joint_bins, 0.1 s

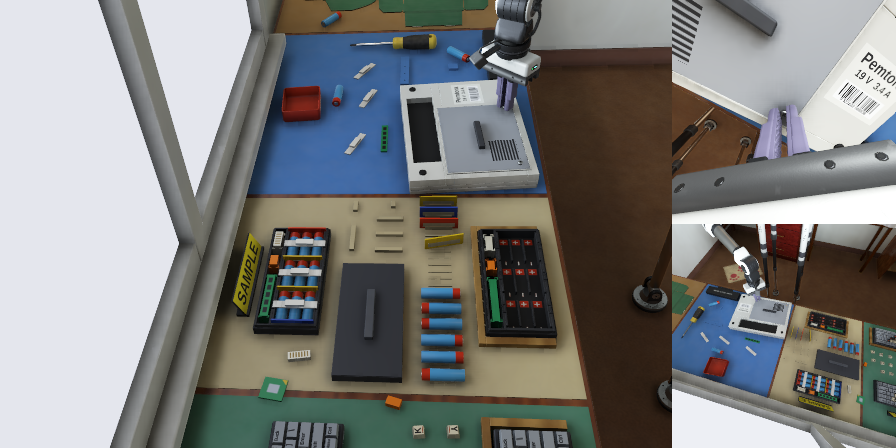R joints 64 98 -108 127 -95 71 -166, 618 -25 814, 1 0 -100, 74 -67 1, 8. Torso joints 640. Base. Camera 813 1228 1679, 11 -71 -69, -99 -7 -8

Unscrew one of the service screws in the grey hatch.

128 128 128 128 128 128 128 0 128 128 128 128
